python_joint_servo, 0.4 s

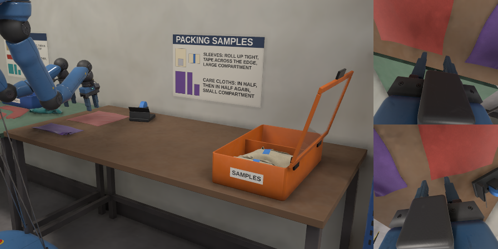R joints -17 24 94 -3 -108 -74, 576 -75 102, 17 -1 -98, 98 -1 17, 42. L joints -13 22 96 -2 -108 -78, 577 110 102, 18 0 -98, -98 0 -18, 44. Torso joints 683. Base. Camera -803 -1603 560, 80 53 -27, 55 -83 0
right.servo_j([-0.301, 0.414, 1.633, -0.060, -1.883, -1.284])
right.gripper.move(0.042)
left.servo_j([-0.226, 0.387, 1.675, -0.041, -1.884, -1.359])
left.gripper.move(0.044)
torso.move(0.683)
base.move(0.000, 0.000, 0.000)

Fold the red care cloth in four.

right.servo_j([-0.301, 0.422, 1.643, -0.061, -1.899, -1.286])
left.servo_j([-0.228, 0.394, 1.687, -0.042, -1.903, -1.358])
torso.move(0.639)
